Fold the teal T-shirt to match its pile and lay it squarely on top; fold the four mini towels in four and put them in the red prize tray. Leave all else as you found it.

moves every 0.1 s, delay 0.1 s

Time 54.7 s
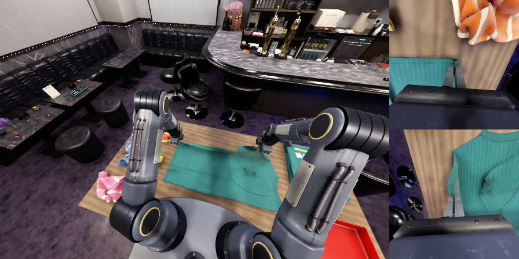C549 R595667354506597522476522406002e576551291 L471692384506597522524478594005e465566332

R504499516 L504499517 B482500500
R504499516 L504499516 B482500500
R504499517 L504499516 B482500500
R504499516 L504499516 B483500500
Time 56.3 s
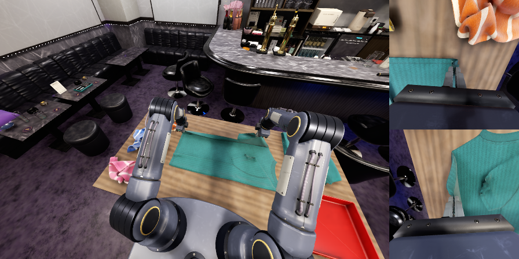C549 R601667380506597522476522406002e577567304 L478691410506597522524478594005e470581339

R502499506 L502499506 B492500500
R502499505 L502499505 B494500500
R501499504 L501499504 B495500500
R500499503 L500499502 B496500500
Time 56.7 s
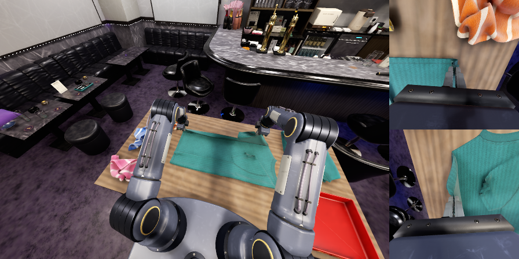C549 R602667382506597522476522406002e577569306 L479692412506597522524478594005e471582340

L500499501
hold
hold
hold
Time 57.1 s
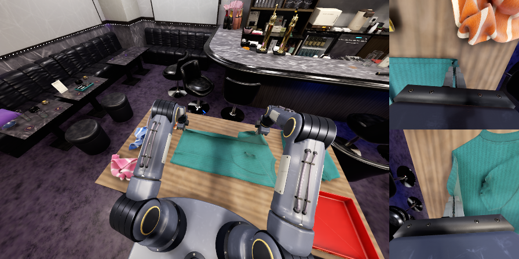C549 R602667383506597522476522406002e577569306 L479691413506597522524478594005e471583341

R500499499
hold
hold
hold
